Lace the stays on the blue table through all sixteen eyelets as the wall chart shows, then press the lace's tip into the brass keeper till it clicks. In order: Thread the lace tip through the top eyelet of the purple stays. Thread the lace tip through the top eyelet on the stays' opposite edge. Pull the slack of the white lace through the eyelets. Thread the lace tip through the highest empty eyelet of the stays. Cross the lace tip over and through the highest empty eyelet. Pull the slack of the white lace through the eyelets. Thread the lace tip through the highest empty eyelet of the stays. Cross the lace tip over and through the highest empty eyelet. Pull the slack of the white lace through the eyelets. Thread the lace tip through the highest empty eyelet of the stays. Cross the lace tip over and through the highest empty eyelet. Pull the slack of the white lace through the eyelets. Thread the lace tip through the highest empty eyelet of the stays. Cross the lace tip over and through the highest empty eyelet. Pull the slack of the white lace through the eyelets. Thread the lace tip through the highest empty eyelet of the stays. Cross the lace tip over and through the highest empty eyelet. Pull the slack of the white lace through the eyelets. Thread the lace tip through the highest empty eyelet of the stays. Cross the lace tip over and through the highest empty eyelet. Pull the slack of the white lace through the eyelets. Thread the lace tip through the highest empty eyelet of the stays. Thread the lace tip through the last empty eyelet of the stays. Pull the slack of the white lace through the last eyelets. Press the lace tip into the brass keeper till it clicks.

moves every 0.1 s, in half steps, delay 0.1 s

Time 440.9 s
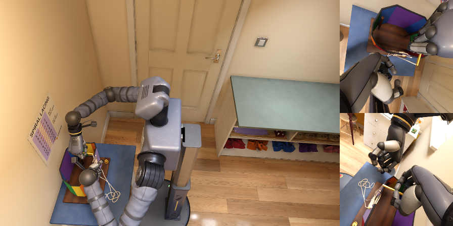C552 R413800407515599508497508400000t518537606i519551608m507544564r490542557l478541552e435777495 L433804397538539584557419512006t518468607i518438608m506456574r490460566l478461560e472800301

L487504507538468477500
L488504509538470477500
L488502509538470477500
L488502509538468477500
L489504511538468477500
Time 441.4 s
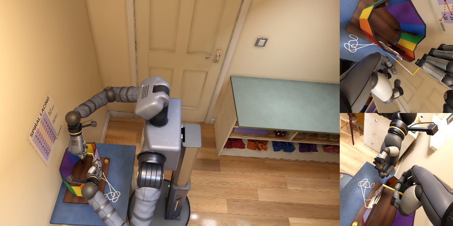C552 R413800407515599508497508400000t518537606i519551608m507544564r490542557l478541552e435777495 L428803400517500599536407494006t518468607i518438608m506456574r490460566l478461560e489806302

L490504513538470477500
L490502513538470477500
L490502513538470477500
L490502513537470475500
L490500513534472479500
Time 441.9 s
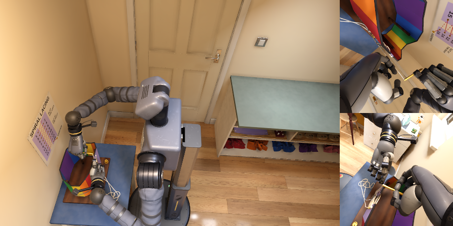C552 R413800407515599508497508400000t518537606i519551608m507544564r490542557l478541552e435777495 L424803403485465593521407468006t518468607i518438608m506456574r490460566l478461560e506813312

L494500508520482488500
L498500503506494495500
L500500500
hold
hold
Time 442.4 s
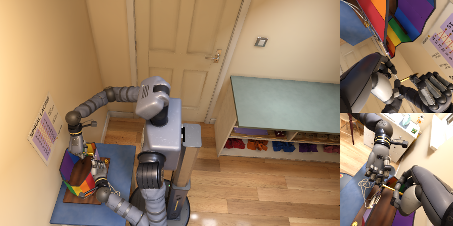C552 R413800407515599508497508400000t518537606i519551608m507544564r490542557l478541552e435777495 L422802404469454583516411456006t518468607i518438608m506456574r490460566l478461560e513816319

hold
L503498502
L503498502
hold
L502500501
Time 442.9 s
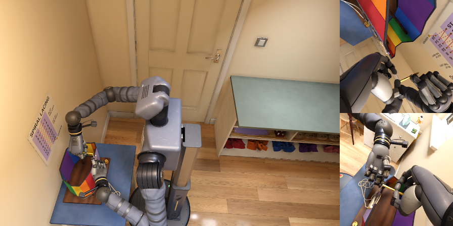C552 R413800407515599508497508400000t518537606i519551608m507544564r490542557l478541552e435777495 L422802404469454583516411457006t518468607i518438608m506456574r490460566l478461560e513816319

hold
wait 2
L496490512501498493500
L491482521500496487500
L489482524500498490500
L490486523
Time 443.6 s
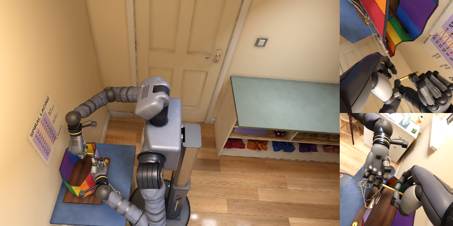C552 R413800407515599508497508400000t518537606i519551608m507544564r490542557l478541552e435777495 L422800407466455583513411457006t518468607i518438608m506456574r490460566l478461560e511817320

L495492514500500497500
hold
hold
Lt500496500i500504500
Lt500495500i500505500
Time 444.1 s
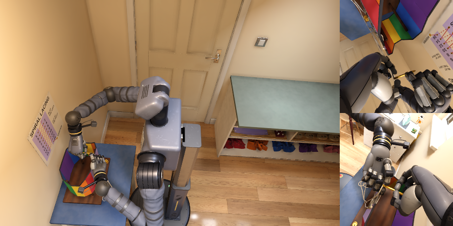C552 R413800407515599508497508400000t518537606i519551608m507544564r490542557l478541552e435777495 L420798409465456582510410457006t518468607i518438608m506456574r490460566l478461560e508818322

Li501505500
Li501505500
Lt500499500i501505500
Lt500499500i500505500
Lt500500499i500505499
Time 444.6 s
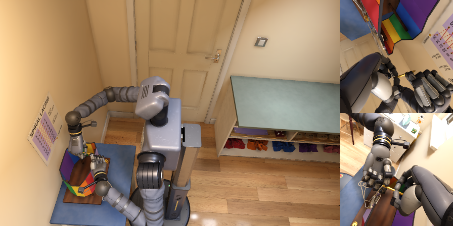C552 R413800407515599508497508400000t518537606i519551608m507544564r490542557l478541552e435777495 L420798409465456582511410457000t517463607i519446608m506456574r490460566l478461560e508818322

Lt500499499i500503498m500500499l500500499
Lt500496498i501504497m500500497r500500497l501500497
Lm500500497
Lm500500497r500500497l501500497
Lm500500497r500500497l500500497
